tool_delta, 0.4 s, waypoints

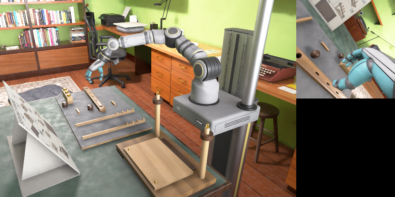R -287 461 1249, -9 98 17, -89 0 -45, 46, tips 13 10 105, 20 69 105, 5 68 105. Base. Camera 620, 0 42 91, 100 0 0

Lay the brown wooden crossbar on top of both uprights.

R460510600500494497500t500500500i500500500m500501500 B500500500
